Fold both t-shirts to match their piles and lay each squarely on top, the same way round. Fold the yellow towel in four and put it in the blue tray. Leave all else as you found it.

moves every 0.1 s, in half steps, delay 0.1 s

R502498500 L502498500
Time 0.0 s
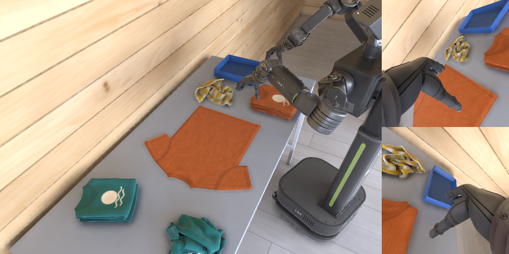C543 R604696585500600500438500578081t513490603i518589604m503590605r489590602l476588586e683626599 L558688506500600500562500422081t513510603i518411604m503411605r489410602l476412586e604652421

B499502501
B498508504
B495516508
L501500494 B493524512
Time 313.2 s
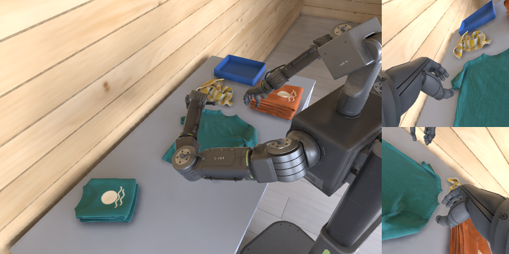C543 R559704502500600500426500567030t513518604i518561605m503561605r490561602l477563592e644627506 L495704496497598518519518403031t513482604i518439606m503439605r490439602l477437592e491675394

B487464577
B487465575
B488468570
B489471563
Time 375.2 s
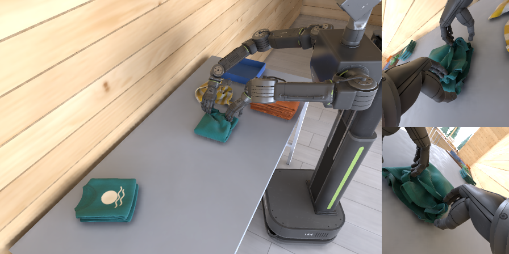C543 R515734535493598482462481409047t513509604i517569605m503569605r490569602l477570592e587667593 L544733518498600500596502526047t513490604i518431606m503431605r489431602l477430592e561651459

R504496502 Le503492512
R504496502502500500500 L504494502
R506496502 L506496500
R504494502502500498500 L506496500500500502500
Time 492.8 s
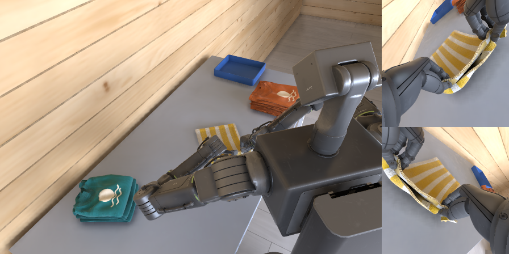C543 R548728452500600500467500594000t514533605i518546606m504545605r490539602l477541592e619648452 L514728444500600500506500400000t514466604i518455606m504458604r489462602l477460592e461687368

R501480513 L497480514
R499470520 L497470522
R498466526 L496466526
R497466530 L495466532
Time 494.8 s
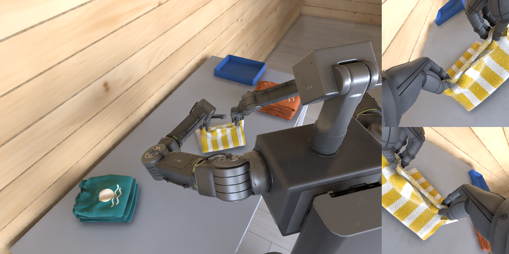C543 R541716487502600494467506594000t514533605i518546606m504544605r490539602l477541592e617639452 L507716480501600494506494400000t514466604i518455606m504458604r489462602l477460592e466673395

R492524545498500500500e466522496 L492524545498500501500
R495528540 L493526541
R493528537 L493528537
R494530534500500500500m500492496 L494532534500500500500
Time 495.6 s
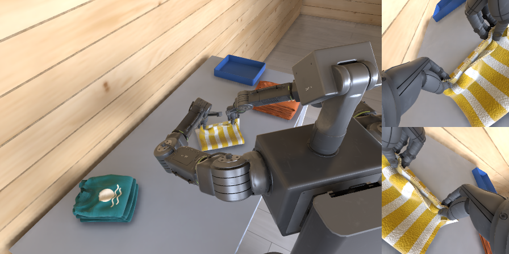C543 R539726500503600492467509594000t514533605i518546606m503544605r490539602l477541592e608648450 L504726493501600492505492400000t514466604i518455606m504458604r489462602l477460592e475675403

R501512506 L498512508
L501504502500500500500
hold
hold
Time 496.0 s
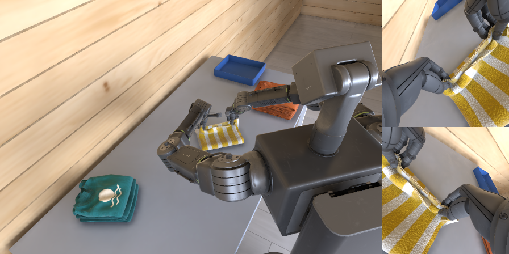C543 R538728502503600492467509594000t514533605i518546606m503544605r490539602l477541592e606651450 L504728495500600491505491401000t514466604i518455606m504458604r489462602l477460592e477676405

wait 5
R501504502 L500504502
R500510508 L498510508
R499518512 L497518514
R500522516 L496522516
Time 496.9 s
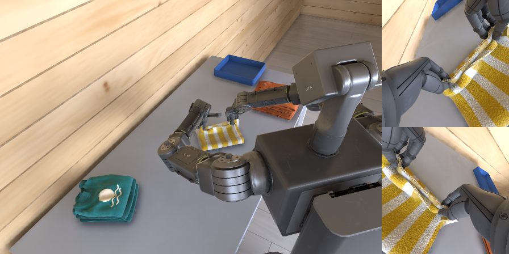C543 R538729502503600492467509594000t514533605i518546606m503544605r490539602l477541592e605652449 L504729495501600491505491401000t514466604i518455606m504458604r489462602l477460592e478676405

R500524518 L496524516
R500524518502500500500 L494524515502500500500
R500522516504500501500 L494522515
R501520513 L495520513504500501500
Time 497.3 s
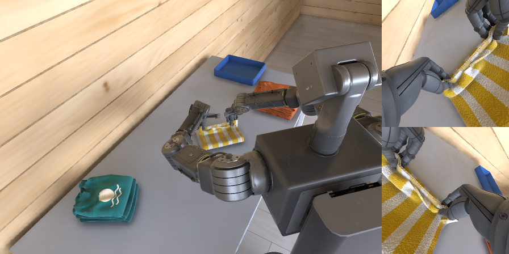C543 R538733505503600492467509594000t514533605i518546606m503544605r490539602l477541592e602656448 L503733498501600491505491401000t514466604i518455606m504457604r489462602l477460592e481676407

R504512509 L498514510
R503506503 Lm500507497
hold
hold
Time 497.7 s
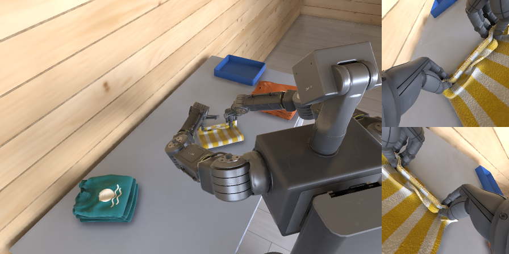C543 R537736507502600493467508594000t514533605i518546606m503544605r490539602l477541592e599659446 L502736501501600493505493400000t514466604i518455606m504457604r489462602l477460592e484677409

Lt503471484
hold
R504498501502500500500t502529485i498484493m500494497r499502500l500502500 Lt502474486i498517492m500504497r500498501l500498500
R503498503504500501500t500512494i499496497m500503499r499507500l498508501 L500498500502500500500t500491495i499504497m500495500r499490502l498491501
R501498504t498492499i499510499m500513500r499522502l499517501 L499498504504500501500t499511501i500489500m500487501r500484501l498483501
R501498504506500501500t497484500i498514500r499522501l500518500 L499498506506500501500t499518501i500486500m500483501r499481500l500479500
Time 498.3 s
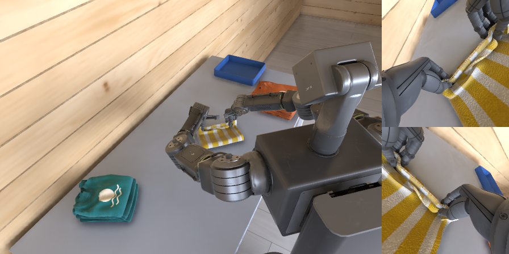C543 R537736508502600494467507594000t516533605i521547606m503545605r489541602l476543592e599659446 L502736501500600493505493400000t514465604i518454606m504456604r489459603l476458592e484677409

R501498504t498481500i498514499m501515500r501514500 L499496506506500501500t499520501i499485499m500486500r501488499l502485499
R499496504506500501500t499485500m500508500l501506499 L501496506506500499500t499512500i500491499m500492500r501492499l502493499
R499496504505500503500t500495500i499503500m500504500r501501499l501504499 L501496506506500499500t499504500i500497499r501496499l501497500
R499496504505500503500t500501500i500499500 L501498506506500499500r500497500
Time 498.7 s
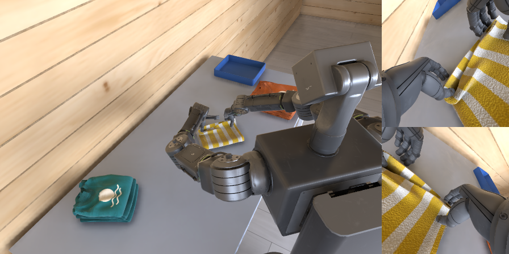C543 R537736509502600496467504594033t513516604i518562605m504562605r489561603l476561592e599659446 L502736502500600496505496400032t513483604i517438605m504439605r489441602l477438592e484677409

R501498504505500503500m500499501 L501498504506500501500t500499500l500499500
R501498504506500501500i500499500l500501500 L501498504t500499500
R501496504506500501500 L501496506506500501500
R499496504506500501500 L501496506
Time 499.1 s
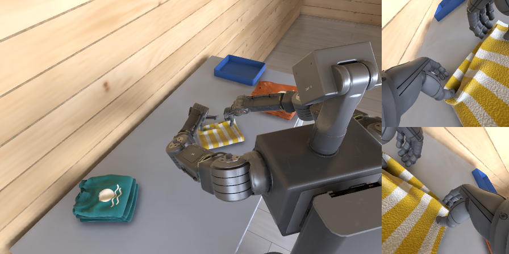C543 R537736511500600499467501594032t513517604i518561605m503562606r490562602l477563591e599660446 L502736504500600499505499400033t513483604i518438605m504438605r489438602l477436592e485677409

R499496504 L501496504
L501498502504500501500
hold
R503498497
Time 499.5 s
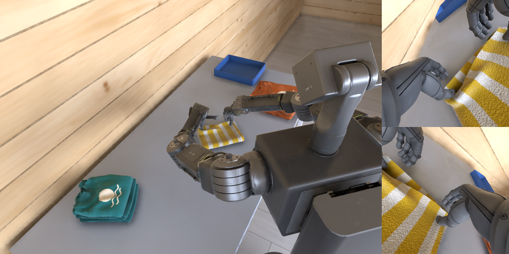C543 R536736512500600501467499594032t513517604i518562605m503561606r490562602l477564591e598660445 L501736505500600501505501400032t513483604i518438605m504438605r489438602l477436592e485677409

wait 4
L503496497
hold
hold
hold
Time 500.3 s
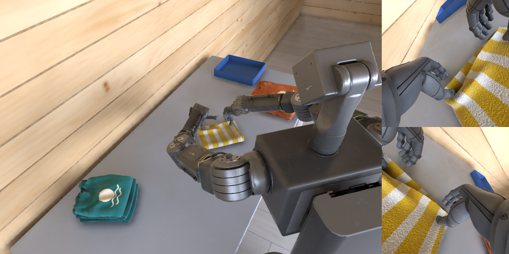C543 R536736512500600502467498594032t513517604i518562605m503561606r490562602l477564591e598660445 L502736505500600502505502400032t513483604i518438605m504438605r489438602l477436592e485677409

R502496499504500501500 L500498502504500499500
R501496502507500504500 L498498508508500500500
R501494506509500504500 L497498512512500501500
R500492508511500505500 L498496516514500501500
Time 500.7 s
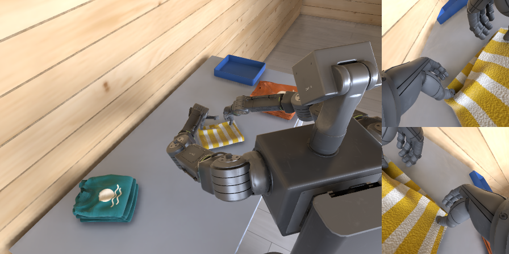C543 R536735513499600504467496594032t513517604i518562605m503561606r490562602l477564591e598660445 L501736506500600504505504400032t513483604i518438605m504438605r489438602l477436592e485678409

R500490510513500505500 L498496516516500502500
R499486512515500506500 L498496518518500500500
R501480513515500506500 L496494518520500501500
R502472511513500505500 L496488516520500501500
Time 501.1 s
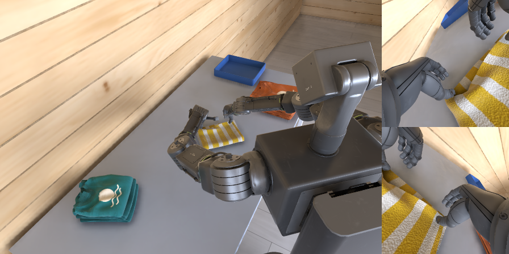C543 R536734515496599511467489594032t513517604i518562605m503561606r490562602l477564591e599660446 L501735509499599513505513401032t513483604i518438605m504438605r489438602l477436592e486678409

R505460505513500505500 L498476510516500502500
R508452502512500503500 L497466503514500501500
R509452498 L497452497
R513454499 L496446493
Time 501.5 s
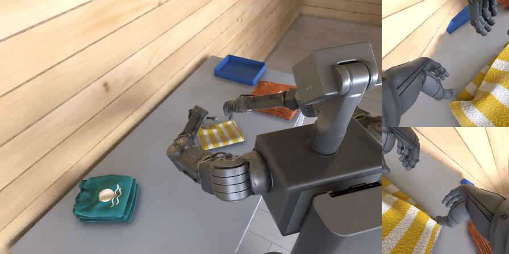C543 R536728517494598518468481593032t513517604i518562605m503561606r490562602l477564591e602657447 L500732512499598522505522403032t513483604i518438605m504438605r489438602l477436592e485679407

R516460493 L491444488
R521462490498500500500 L490450483498500500500
R524466485 L485456476494500501500
R527466482496500499500 L484458472494500501500
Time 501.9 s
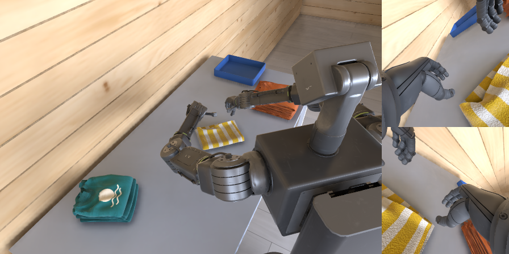C543 R538722516494598518468481593032t513517604i518562605m503561606r490562602l477564591e607652450 L498724510499597523505523403032t513483604i518438605m504438605r489438602l477436592e480678405

R530470476496500499500 L481462465492500500500
R533470473494500499500 L478464460
R536474469 L477470456494500499500
R538478468496500499500 L476474451494500499500
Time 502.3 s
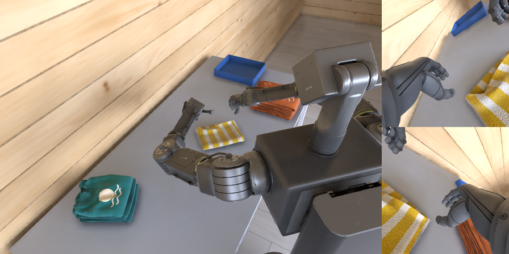C543 R543717513495598516468483593032t513517604i518562605m503561606r490562602l477564591e614648451 L495718505499598519505519402032t513483604i518438605m504438605r489438602l477436592e474676402

R539482466496500499500 L475478449492500498500
R541486466496500499500 L473482449e460484468
R539488466496500499500 L474486451494500501500
R536490469496500499500 L476490453494500501500
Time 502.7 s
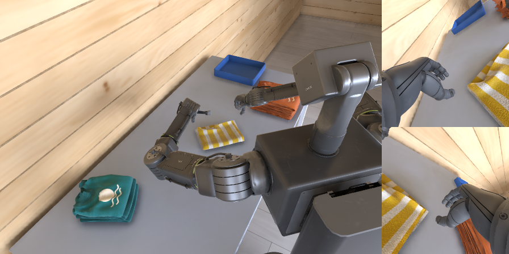C543 R549714508495599515468484593032t513517604i518562605m503561606r490562602l477564591e622644452 L491714497499599516506516402032t513483604i518438605m504438605r489438602l477436592e467674396

R526494477e523484499 L483494465
Re508488500
hold
R503500497
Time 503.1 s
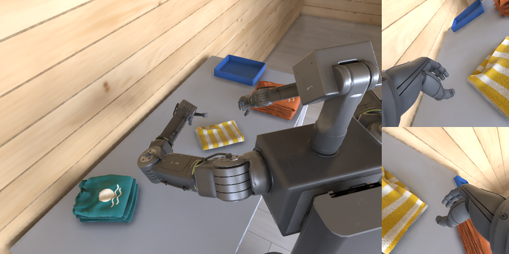C543 R553713505495599514468486593032t513517604i518562605m503561606r490562602l477564591e628642452 L488713492499599514506514401032t513483604i518438605m504438605r489438602l477436592e463673392

hold
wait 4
R500500500
hold
hold
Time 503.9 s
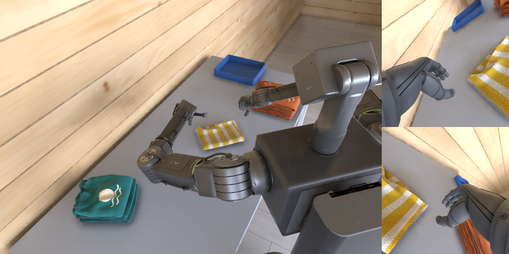C543 R553714505495599513467486594032t513517604i518562605m503561606r490562602l477564591e628641452 L488714492499599514506514401032t513483604i518438605m504438605r489438602l477436592e463672392

hold
hold
B502496506
B504490516
B508483527
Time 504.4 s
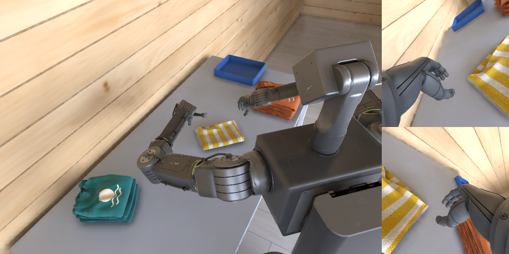C543 R551713505495599513466486593032t513517604i518562605m503561606r490562602l477564591e627642452 L487714491499599514507514401032t513483604i518438605m504438605r489438602l477436592e463673392

B511476538
B514469548
B517463557
B520459565
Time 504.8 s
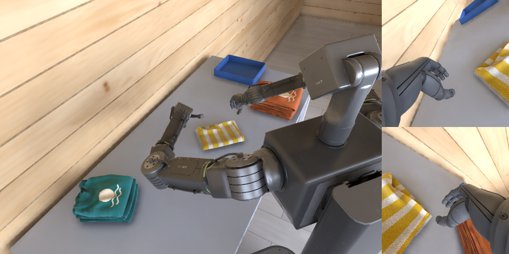C543 R542714509494599513455486588032t513517604i518562605m503561606r490562602l477564591e624642464 L480714488497599514519514403032t513483604i518438605m504438605r489438602l477436592e467673386

B522455572
B524452576
B525450579
R503498499 L503498499 B526450581
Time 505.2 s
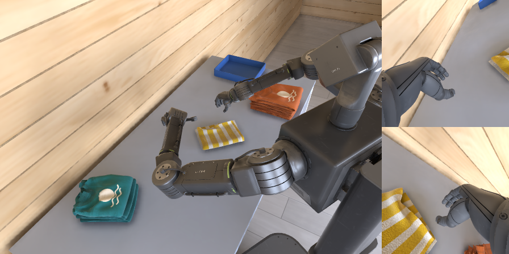C543 R524714513491599511438486577032t513517604i518562605m503561606r490562602l477564591e614642485 L468714479495599513539514409032t513483604i518438605m504438605r489438602l477436592e477673377

B525450581
B524451578
B523454574
B522457569
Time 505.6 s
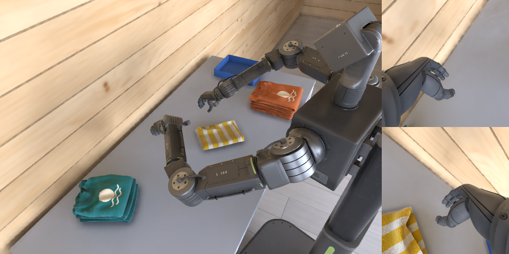C543 R505714512489599508421486560032t513517604i518562605m503561606r490562602l477564591e598642507 L457714466492599511559514420032t513483604i518438605m504438605r489438602l477436592e490672369

B519461562
B516466554
B513472544
B510478534
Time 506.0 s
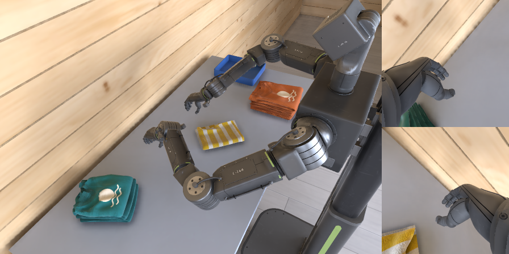C543 R490714509487599506412486546032t513517604i518562605m503561606r490562602l477564591e582642521 L451714456490599509572514432032t513483604i518438605m504438605r489438602l477436592e501672365

B506485523
B503493512
hold
hold
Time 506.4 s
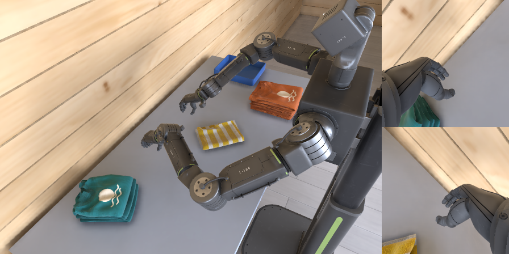C543 R485714508487599505410486540032t513517604i518562605m503561606r490562602l477564591e575641526 L450713452489599509576514436032t513483604i518438605m504438605r489438602l477436592e506672364

hold
hold
hold
R509504492500492496500t500497500i500503500m500503499r500503500l500502500
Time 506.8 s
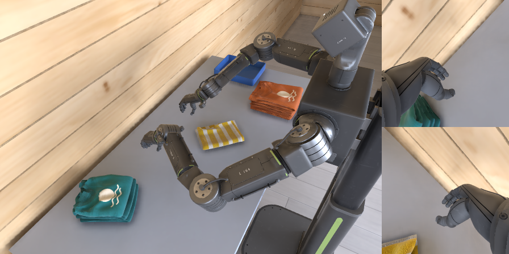C543 R485714507487599506410486540032t513517604i518562605m503561606r490562602l477564591e575641525 L450714451489599509576514436032t513483604i518438605m504438605r489438602l477436592e506672364

R517510481499484494500
R525516471498476489500i500502500r500502500l500502500
R529520467497472488500m500501500
R531524466499470487500
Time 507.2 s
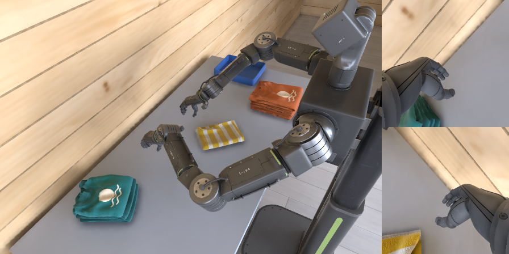C543 R488715504491599504406490532037t513515604i518564605m503564605r490564602l477566591e575641526 L450714451489599509576514436032t513483604i518438605m504438605r489438602l477436592e506672364

R533526462498468485500
R534526459497466483500
R535526457497464483500e492490493
R535526457497464483500e490490492
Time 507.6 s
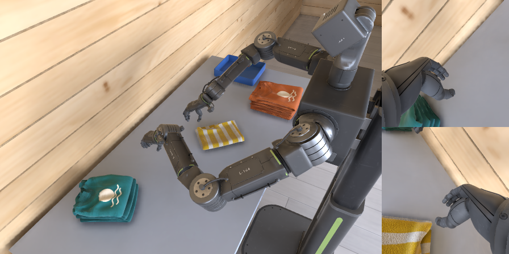C543 R493720498499600502401498515037t513514604i518564605m503564605r490564602l477566591e576641526 L450714451489599509576514436032t513483604i518438605m504438605r489438602l477436592e506672364

R535526457497464483500e486486487
R532524460498466485500
R532524463498468485500
R528522465499470487500
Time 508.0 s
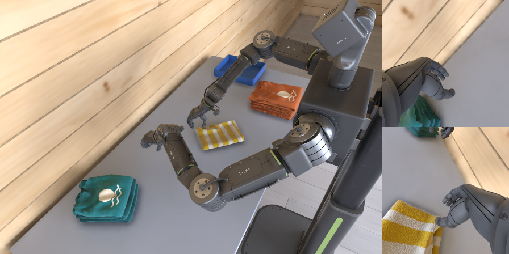C543 R498724491507600502400507495037t513514604i518564605m503564605r490564602l477566591e574639525 L450713451489599509576514436032t513483604i518438605m504438605r489438602l477436592e506673364

R527520470497474488500e489506490
R520512479498482492500e495510496
Re500512500
hold
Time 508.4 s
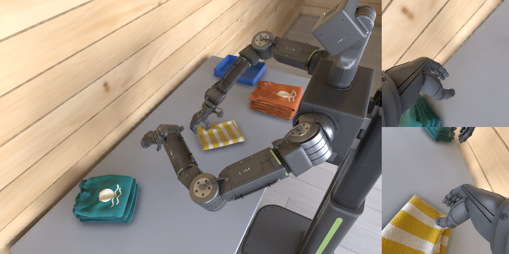C543 R502727487513599502403513482037t513514604i518564605m503564605r490564602l477566591e572639523 L450714451489599509576514436032t513483604i518438605m504438605r489438602l477436592e506672364

hold
hold
hold
R502506499502500499500
R502514499
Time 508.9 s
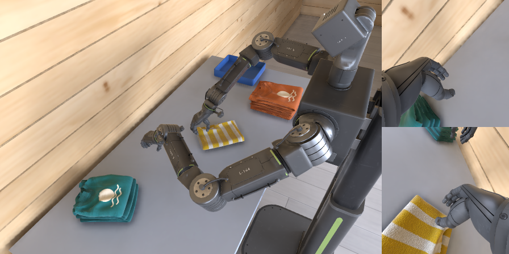C543 R502727487513599502403514481037t513514604i518564605m503564605r490564602l477566591e573640524 L450714451489599509576514436032t513483604i518438605m504438605r489438602l477436592e506672364

R499522498501500497500
R499526498501500497500
R497528499501500497500
R500530500501500497500
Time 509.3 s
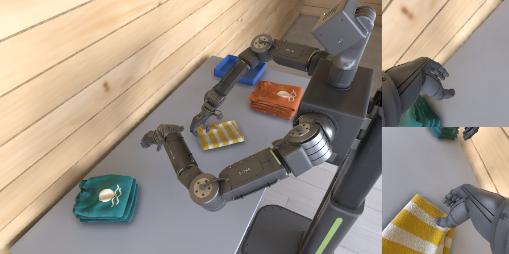C543 R502731486515599503403515481037t513514604i518564605m503564605r490564602l477566591e572642523 L450714451489599509576514436032t513483604i518438605m504438605r489438602l477436592e506672364

R500530500501500497500
R502530499501500497500
R502530499
R502528499
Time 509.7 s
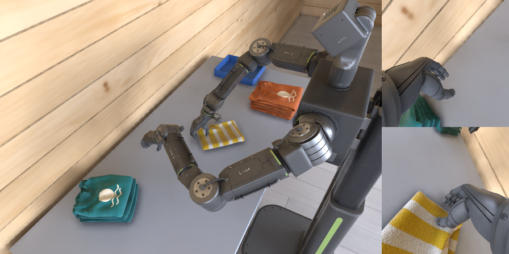C543 R501736486517599503403517481037t513514604i518564605m503564605r490564602l477566591e570646521 L450714451489599509576514436032t513483604i518438605m504438605r489438602l477436592e506672364

R502526499e501530495
R504524500e506532499
R503516501
hold
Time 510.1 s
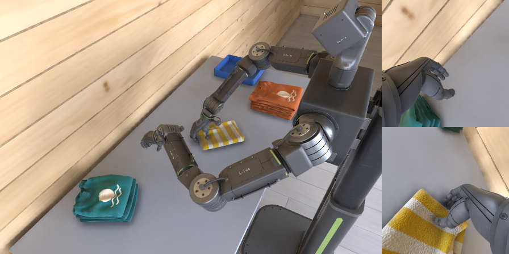C543 R501740486517598503403518481037t512514604i518564605m503564605r490564602l477566591e570650520 L450713451489599509576514436032t513483604i518438605m504438605r489438602l477436592e506672364

Rt501500501
R504506500t501501501
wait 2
R507506500t501505500i500496500m500496500r500495500l500494500
R508506502
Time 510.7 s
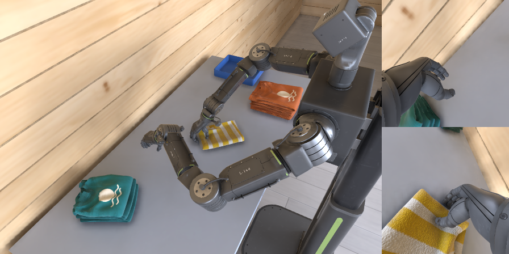C543 R501740486517598503403517481037t512514605i517563605m503564605r490564602l477566591e570651520 L450714451489599509576514436032t513483604i518438605m504438605r489438602l477436592e506672364

R510506501t501505500i500496500m500496500r500495500l500494500
R510506501t501505500i500496500m500496500r500495500l500495500
R510508501t501505500i500496500m500496500r500495500l500495500
R511508503i500496500m500496500r500495500l500495500
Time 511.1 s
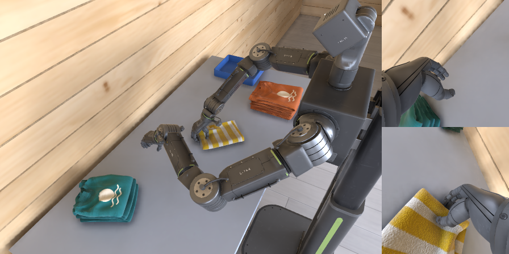C543 R502740486517598503403518481030t511517604i517559605m503560605r490558602l477559592e571651520 L450713451489599509576514436032t513483604i518438605m504438605r489438602l477436592e506672364

Rt501505500i500496500m500496500r500495500l500495500
R511508503t501505500i500496500m500496500r500495500l500495500
R511508503t501505500i500496500m500495500r500495500l500495500
R511510503t501505500i500495500m500495500r500494500l501495500
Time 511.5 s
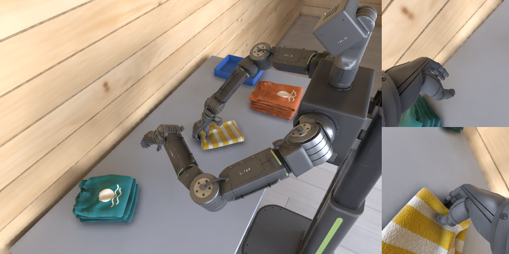C543 R503740486517598503403518481022t511520604i517555605m503555605r490553602l476552592e571651521 L450713451489599509576514436032t513483604i518438605m504438605r489438602l477436592e506672365

R511510503t501505500i500495500m500495500r500494500l501495500
R511510503t501503500i500495500m500495500r500494500l500495500
R511510503t501499500i500495500m500495500r500494499l500495500
R511512503t501499500i500494500m500494500r500493499l500495500
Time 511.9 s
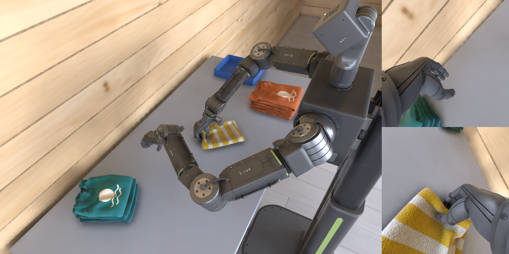C543 R503740487517598503403518481014t511524604i517550606m503550606r489546603l477546592e572650521 L450713451489599509576514436032t513483604i518438605m504438605r489438602l477436592e506672365

Ri500493499m500494499r500494499l500495500
Ri500493499m500493500r500495500
Ri500493498m500493499
Ri500493498m500493499
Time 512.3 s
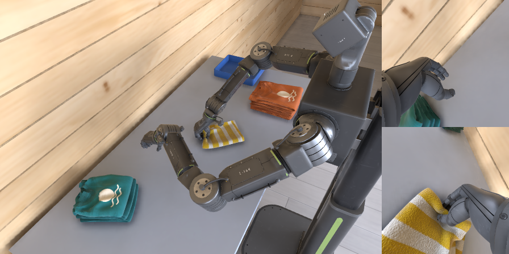C543 R504740487517598503403517481011t511522604i518545606m503545606r489541603l476540592e572651522 L450714451489599509576514436032t513483604i518438605m504438605r489438602l477436592e506672364

Rt502510499m501496498
Rt503523494i499489496m501494496
Rt505534487i498483492m501491494
Rt505536485i497481491m501489494
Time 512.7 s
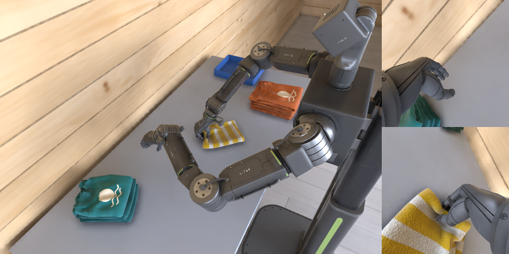C543 R504740487517598504403518481009t511521605i519542605m503543606r489540603l476540592e572650522 L450713451489599509576514436032t513483604i518438605m504438605r489438602l477436592e506672365

Rt505536484m502489494
Ri498481490
Rm500488494
hold
